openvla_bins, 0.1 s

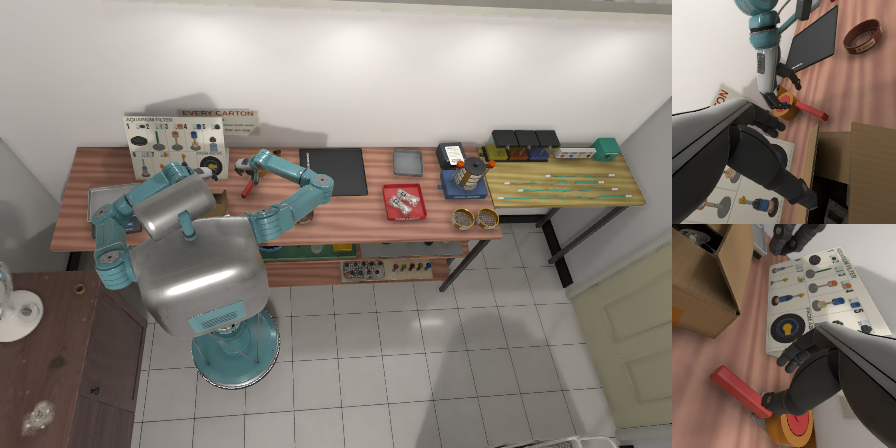R -402 -220 1921, -4 37 93, -90 -42 13, 42, tips 15 18 125, 21 75 126, 4 76 125. L -546 -160 1782, -18 41 89, -65 63 -42, 91, tips 15 6 125, 21 -100 126, 4 -100 125. Base. Camera 1734, 10 -49 -87

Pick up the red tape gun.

129 128 132 129 127 126 111 128 128 128 128 128 128 128 128 128 128 128 128 128 128 128 242 128 128 128 128 128 128 128 128 128 128 128 128
